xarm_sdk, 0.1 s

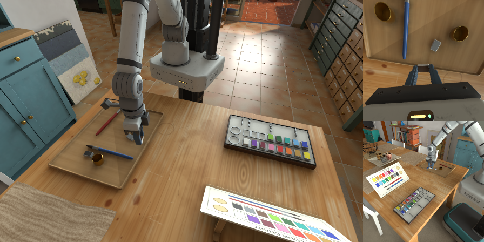R 565 164 59, 1 1 -100, -88 -47 -1, 29. Camera 866 519 574, -62 -36 -70, -52 86 1
arm.set_servo_cartesian([565.0, 164.3, 58.7, -179.5, 0.2, -61.8])
arm.set_gripper_position(227)

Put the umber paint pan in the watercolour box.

arm.set_servo_cartesian([539.7, 199.6, 71.4, -179.4, 0.2, -63.3])
arm.set_gripper_position(212)
